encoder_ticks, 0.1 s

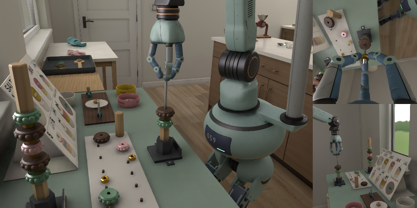R joints -13 -6 107 -2 69 -110, 356 80 261, 0 1 -100, -55 84 0, 17, tips 0 -17 146, 15 8 147, -13 8 146. Torso joints 234. Camera 765 679 460, -49 -79 -37, -85 53 1
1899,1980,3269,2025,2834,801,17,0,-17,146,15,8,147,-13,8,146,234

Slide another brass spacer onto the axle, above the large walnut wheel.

1901,1993,3307,2025,2782,801,2,0,-9,143,5,1,142,-4,2,141,234
